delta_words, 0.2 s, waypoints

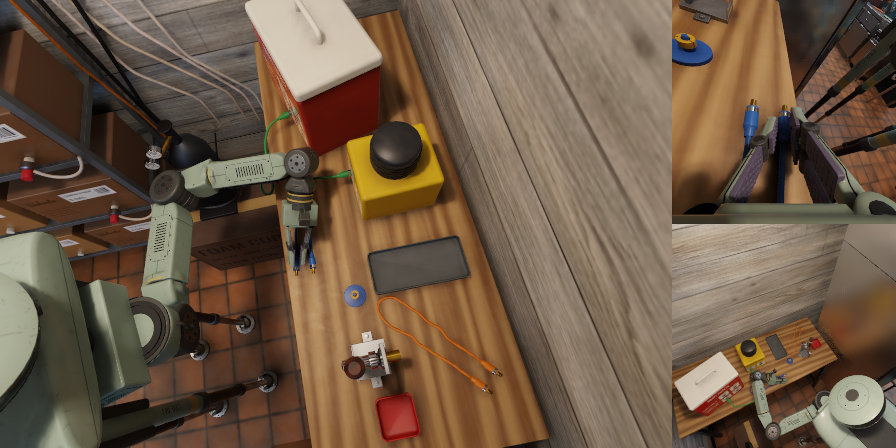R -181 864 220, -14 59 -79, -94 -33 -9, 16. Base. Camera 1767, -9 94 33, 100 9 0

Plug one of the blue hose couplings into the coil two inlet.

R up 17 away 5 tipaway 1 ccw 2 tipright 1 close 16 B500500500
